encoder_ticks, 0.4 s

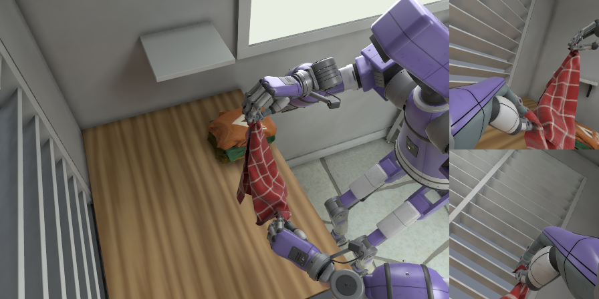R joints 89 22 -31 128 7 -90 40, 575 -86 1240, 78 10 -62, 62 2 78, 0, tips 17 39 123, 21 52 124, 4 45 125, -12 47 121. L joints 125 54 -116 88 12 37 127, 560 98 1035, -21 -84 -51, -84 42 -34, 0, tips 15 -40 125, 22 -50 126, 4 -47 126, -12 -47 122. Torso joints 407. Base. Camera 835 416 1823, -22 -58 -78, -93 36 0
3060,2301,1696,3503,2125,1027,2506,0,17,39,123,21,52,124,4,45,125,-12,47,121,3474,2662,730,3050,2186,2467,3489,0,15,-40,125,22,-50,126,4,-47,126,-12,-47,122,407,0,0,2048

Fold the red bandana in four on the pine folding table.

2930,2379,1782,3523,2250,1119,2490,0,17,51,118,20,44,121,4,42,123,-12,47,121,3554,2724,743,3108,2131,2418,3468,0,17,-57,119,20,-39,122,4,-43,123,-12,-47,122,407,0,0,2048
